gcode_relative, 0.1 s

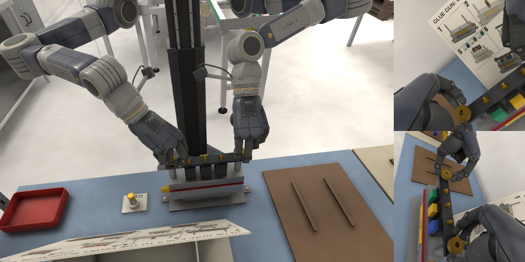R 532 -86 1033, 0 0 -100, 54 84 0, 30, tips 16 24 124, 24 70 126, 6 68 125, -10 41 60, -22 40 54. L 531 86 1033, -1 1 -100, -100 7 1, 30, tips 16 -24 125, 24 -68 125, 7 -69 125, -10 -40 60, -21 -39 54. Base. Camera 920 -44 1483, -72 5 -69, 11 99 -4

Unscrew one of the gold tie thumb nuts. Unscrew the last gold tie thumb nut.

T1 G91 G1 X0.0 Y0.0 Z0.0 A0.0 B0.0 C-8.1 S30.0
T2 G91 G1 X-0.2 Y0.2 Z-0.9 A-0.2 B0.1 C-8.6 S30.1
